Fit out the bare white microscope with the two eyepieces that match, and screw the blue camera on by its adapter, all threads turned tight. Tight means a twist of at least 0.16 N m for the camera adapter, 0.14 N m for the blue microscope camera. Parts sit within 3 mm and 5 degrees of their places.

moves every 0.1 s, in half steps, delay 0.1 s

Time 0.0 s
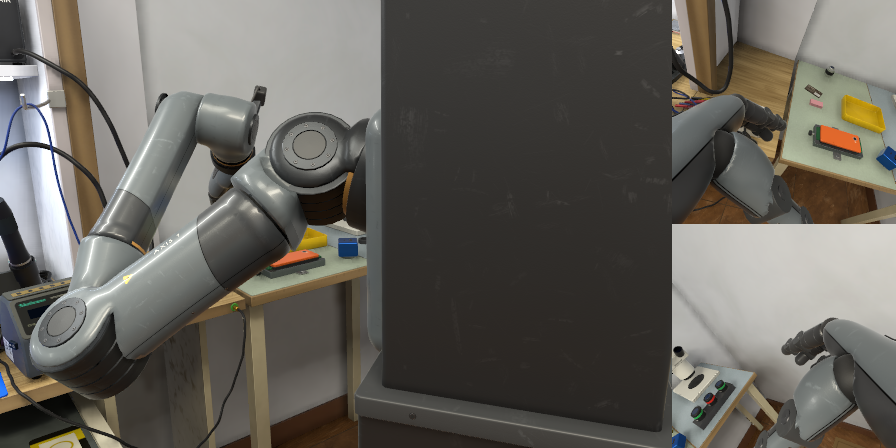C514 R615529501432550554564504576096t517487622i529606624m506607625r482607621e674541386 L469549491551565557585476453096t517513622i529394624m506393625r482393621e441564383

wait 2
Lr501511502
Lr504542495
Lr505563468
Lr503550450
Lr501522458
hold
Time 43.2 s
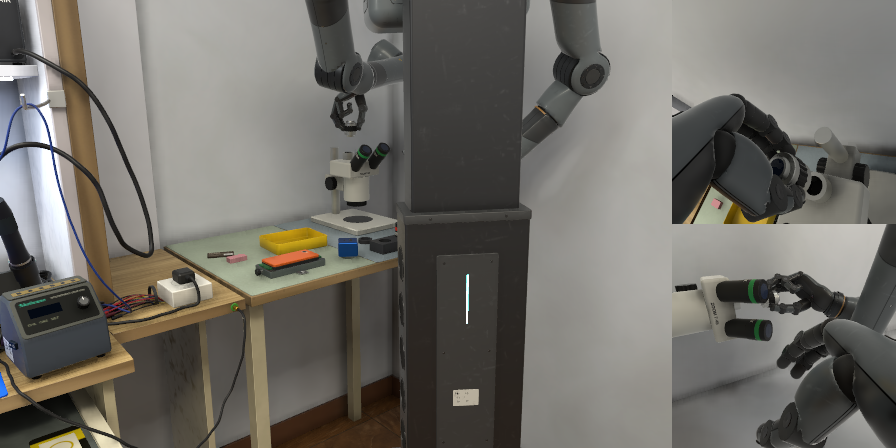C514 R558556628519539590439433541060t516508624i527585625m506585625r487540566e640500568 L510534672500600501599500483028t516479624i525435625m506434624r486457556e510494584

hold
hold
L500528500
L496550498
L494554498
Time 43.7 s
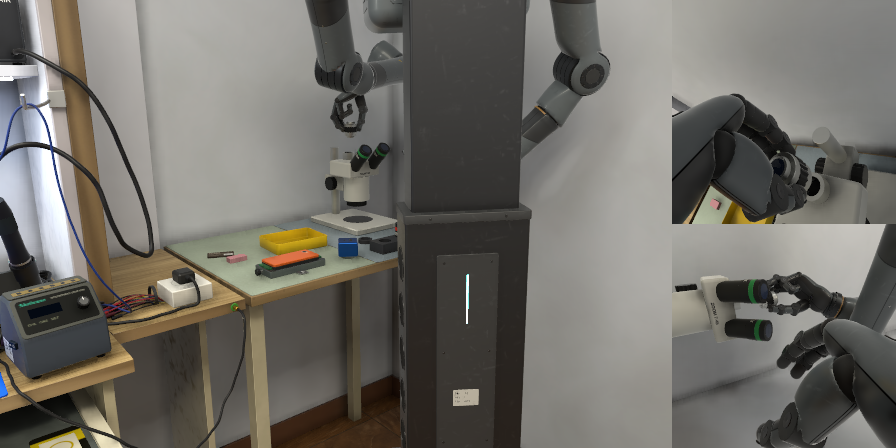C514 R558556628519539590439433541060t516508624i527585625m506585625r487540566e640500568 L510538672500600500599500483028t517479624i525435625m506434624r486457556e510494583

L496544498
L500532500
L502522501
L504512502
hold
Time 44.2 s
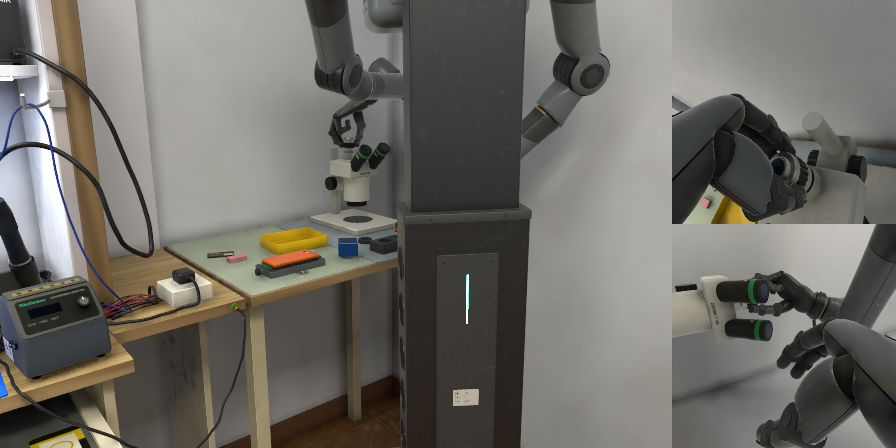C514 R558556628519539590439433541060t516508624i527585625m506585625r487540566e640500568 L508546672500600501599500483028t518479624i525434625m506434624r486457556e510495582

hold
L506502501500500500500
L506500501t500485497
hold
L504502502
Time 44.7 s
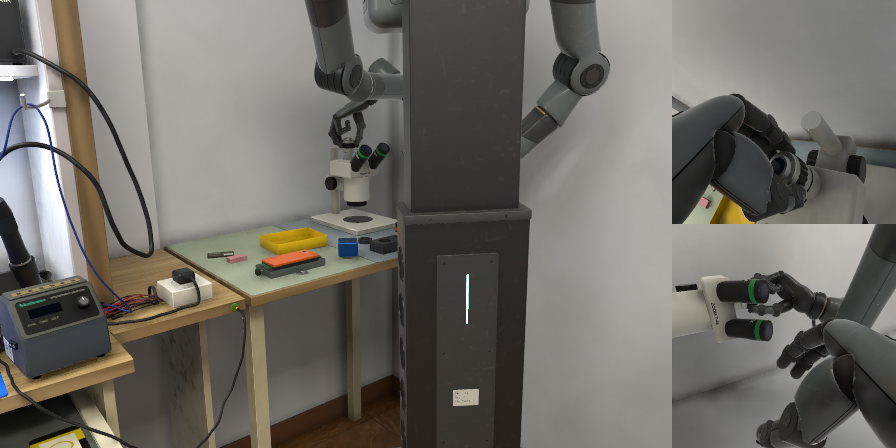C514 R558556629519539590439433541060t516508624i527585625m506585625r487540566e640500568 L508546672500600501599500483028t517478624i525434625m506434624r486457556e510495582

L502502501
L501502498
hold
L503504497
hold
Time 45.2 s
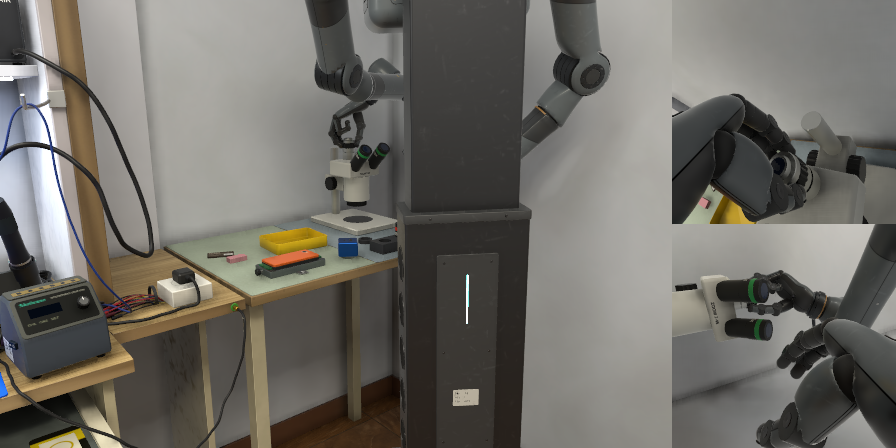C514 R558556629519539590439433542060t516508624i527585625m506585625r487540566e640500568 L508546672500600501599500483028t517478624i525434625m506434624r486457556e510495582

L506504496
L507504499
L507504499500500500500
L506504501
L504506502
hold
L503506499
hold
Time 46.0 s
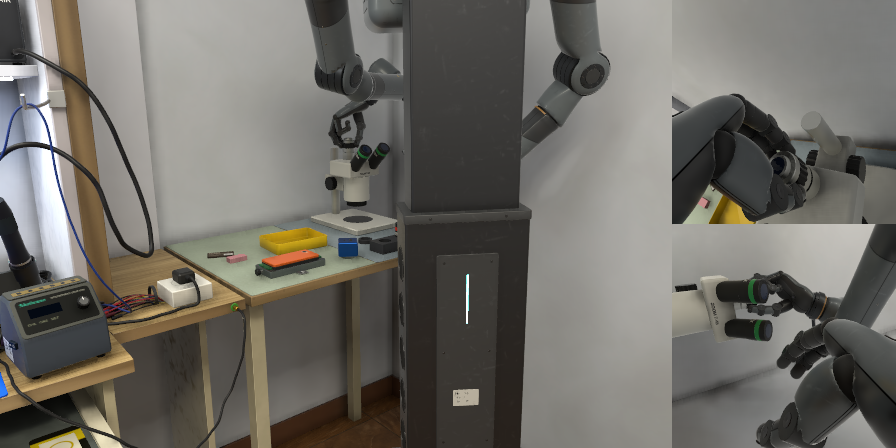C514 R558556628519539590439433541060t516508624i527585625m506585625r487540566e640500568 L508546672500600501599500483028t517478624i525434625m506434624r486457556e510495582

hold
L504502500
L506500501500500500500
L506502502
L504502502
L500502500
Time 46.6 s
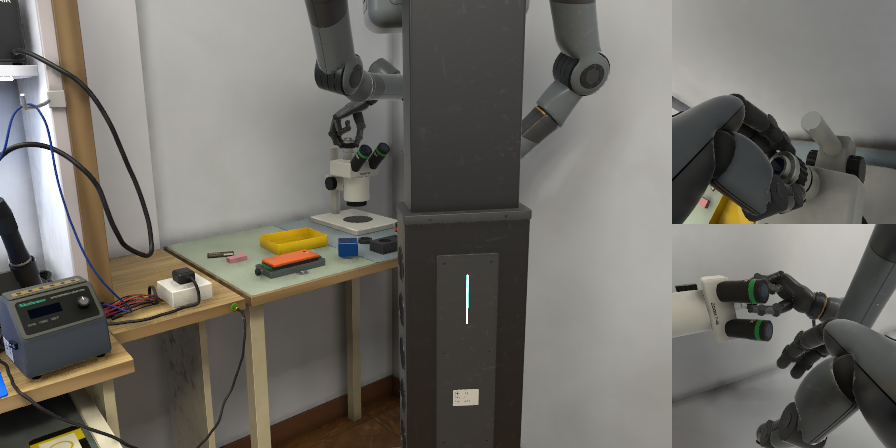C514 R558556628519539590439433541060t516508624i527585625m506585625r487540566e640500568 L508546672500600501599500483028t517478624i525434625m506434624r486457556e510495582

hold
L502504496
L502504494
L504504495
L506504496
